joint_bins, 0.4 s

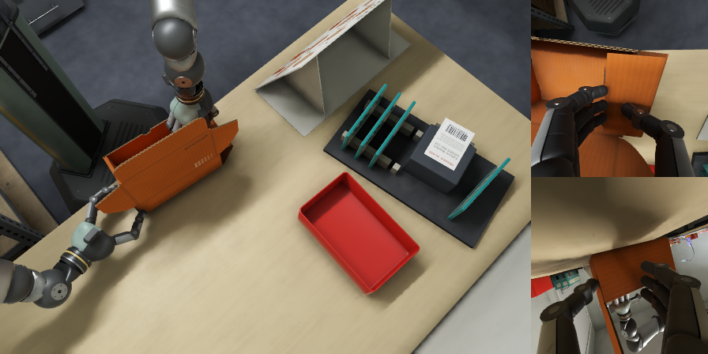R joints 16 73 -78 78 9 61 -41, 358 -350 873, 30 91 -30, -91 36 20, 61, tips 0 -41 145, 23 39 147, 0 38 146, -23 39 147. L joints 82 -14 -113 63 -63 5 37, 482 -149 909, -3 -8 -100, 66 74 -8, 18, tips 0 11 137, 23 -25 144, 0 -24 144, -23 -25 144. Torso joints 870. Base. Camera 735 -576 1838, -7 34 -94, 98 19 -1

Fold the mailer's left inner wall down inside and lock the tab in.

128 127 128 127 128 128 128 124 128 128 128 128 128 128 128 128 128 128 128 128 128 127 128 126 128 129 127 91 128 146 134 128 123 130 128 121 131 128 122 131 128 128 128 128
